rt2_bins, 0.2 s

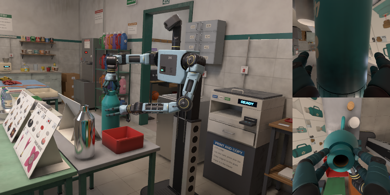R 472 -177 310, 0 0 -100, -100 -6 0, 55, tips 19 -35 131, 19 36 131, -19 36 131, -19 -36 131. L 460 -157 176, 46 -86 -24, 88 47 -1, 112, tips 19 81 121, 19 -80 122, -19 -80 122, -19 80 122. Base. Camera 1119 1309 590, -53 -83 -19, -85 53 5

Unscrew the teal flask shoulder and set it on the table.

0 128 128 128 128 128 128 129 128 128 128 128 128 128 128 128 128 128 128 128 129 127 127 128 128 128 0 128 128 128 128 128 128 128 128 128 128 128 128 128 128 128
